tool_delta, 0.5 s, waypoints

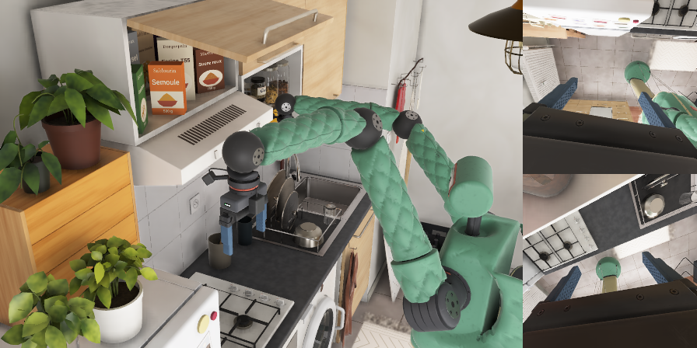R 96 894 2104, 0 100 0, 59 0 81, 110. L -39 652 1044, 0 100 0, 59 0 81, 110. Camera 1524, 0 43 90, 100 0 0

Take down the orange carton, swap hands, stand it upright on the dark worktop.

L497498499512486483500
